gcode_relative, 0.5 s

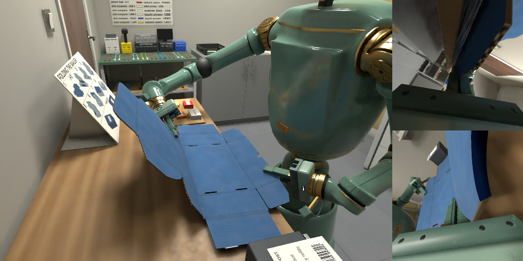R 536 -77 869, -13 89 -44, 87 -12 -49, 3. L 311 152 827, 48 -86 -17, 29 -3 96, 3. Base. Camera 703 612 1258, -30 -83 -47, -94 34 1

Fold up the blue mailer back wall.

T1 G91 G1 X0.7 Y0.1 Z-6.7 A-2.6 B-22.3 C0.4 S0.0
T2 G91 G1 X44.3 Y-6.9 Z21.9 A4.7 B35.9 C1.0 S0.2
